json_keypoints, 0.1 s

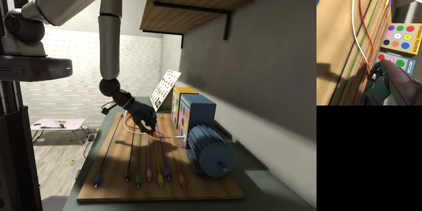R 540 -64 881, 52 -59 -62, 58 77 -25, 0, tips 17 36 106, 19 58 109, 6 45 63, -10 43 56, -22 42 50. Base. Camera 557 -652 1154, 0 97 -26, 100 1 6
{"arm": {"points": [477.2, 6.5, 955.2, 533.7, -72.0, 883.5, 545.6, -56.4, 878.6], "thumb": [17.2, 36.2, 105.8], "index": [18.5, 58.0, 108.6], "middle": [6.2, 44.8, 62.8], "ring": [-10.4, 42.9, 55.7], "little": [-22.0, 42.1, 50.4]}, "base": [0.0, 0.0, 0.000]}

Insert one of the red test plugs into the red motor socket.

{"arm": {"points": [485.9, 31.7, 949.3, 560.5, -31.9, 879.5, 567.6, -14.1, 873.7], "thumb": [22.2, 62.9, 85.8], "index": [25.4, 30.6, 83.5], "middle": [6.2, 44.8, 62.9], "ring": [-10.6, 43.2, 55.6], "little": [-21.6, 42.2, 50.4]}}
